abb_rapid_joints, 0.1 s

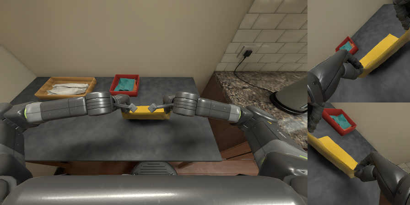R joints 56 33 -69 134 32 -101 72, 362 -67 135, 0 0 -100, 99 16 0, 0, tips 15 38 125, 20 51 126, 5 51 126, -12 47 122, -28 49 109. L joints 66 52 -78 139 39 -85 74, 362 142 135, 0 -1 -100, -99 16 0, 0, tips 14 -39 124, 22 -50 126, 5 -50 125, -12 -47 122, -28 -49 109. Torso joints 369. Base. Head 0 53. Camera 67 1 593, 60 0 -80, 0 -100 0
T_ROB_R: MoveAbsJ [55.6,33.0,-68.6,133.9,31.5,-101.4,72.3], vmax, fine, tool0;
T_ROB_R: g_MoveTo 0.0;
T_ROB_R: Set_thumb [14.6,37.6,125.0];
T_ROB_R: Set_index [20.3,51.0,125.8];
T_ROB_R: Set_middle [5.2,50.9,125.6];
T_ROB_R: Set_ring [-12.3,46.9,121.7];
T_ROB_R: Set_little [-27.9,48.5,109.1];
T_ROB_L: MoveAbsJ [65.7,52.5,-78.0,138.6,38.9,-85.4,74.4], vmax, fine, tool0;
T_ROB_L: g_MoveTo 0.0;
T_ROB_L: Set_thumb [14.2,-39.2,124.2];
T_ROB_L: Set_index [21.7,-49.9,125.6];
T_ROB_L: Set_middle [4.9,-50.4,125.2];
T_ROB_L: Set_ring [-12.4,-46.9,121.5];
T_ROB_L: Set_little [-27.9,-48.7,109.2];
Set_torso [369.1];
Set_base [0.0,0.0,0.0];
Set_head [0.0,52.6];

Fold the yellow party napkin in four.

T_ROB_R: MoveAbsJ [53.8,33.3,-70.3,135.4,29.0,-101.5,73.4], vmax, fine, tool0;
T_ROB_R: Set_thumb [19.5,75.7,105.2];
T_ROB_R: Set_index [19.2,29.3,116.1];
T_ROB_R: Set_middle [5.0,40.7,119.9];
T_ROB_R: Set_ring [-12.3,47.1,121.7];
T_ROB_R: Set_little [-27.8,48.5,109.1];
T_ROB_L: MoveAbsJ [63.8,52.9,-79.5,140.2,35.8,-85.4,75.9], vmax, fine, tool0;
T_ROB_L: g_MoveTo 0.4;
T_ROB_L: Set_thumb [19.5,-74.1,105.7];
T_ROB_L: Set_index [18.6,-30.5,116.1];
T_ROB_L: Set_middle [5.0,-40.5,120.0];
T_ROB_L: Set_ring [-12.4,-46.8,121.5];
T_ROB_L: Set_little [-27.8,-49.4,109.1];
Set_base [0.1,0.0,0.0];
